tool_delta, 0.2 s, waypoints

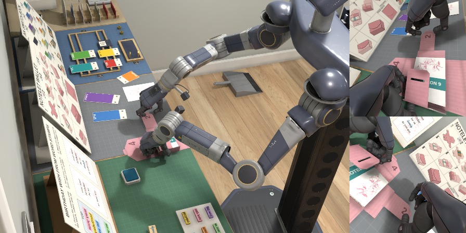R -38 1219 1392, -9 98 16, -88 0 -48, 19, tips 17 23 106, 17 71 107, 6 44 64, -10 41 57, -22 40 52. L 0 1250 1218, 24 97 7, 86 -18 -48, 32, tips 16 -14 108, 16 -79 109, 6 -43 75, -10 -40 66, -21 -39 60. Base. Camera 2055, 3 66 75, 100 -5 0

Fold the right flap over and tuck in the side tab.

R505502491499491497487t500510497i501492497m500500499r500500500l500501499 L499502507498500500499t500500500i499500502m500500500r500500500l500499499 B500500500
